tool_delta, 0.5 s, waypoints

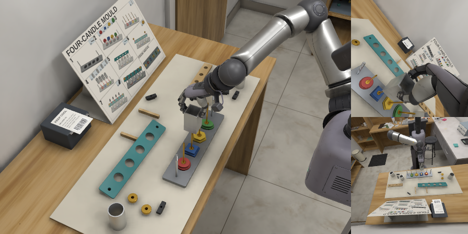R 52 862 847, 0 100 0, -90 0 44, 36, tips 12 15 104, 20 64 105, 6 64 105, -9 35 48. Base. Camera 1063, 0 72 69, 100 0 0

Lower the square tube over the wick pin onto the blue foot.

R501502577500500500485t501514497i500493499m500493498r500499501 B500500500
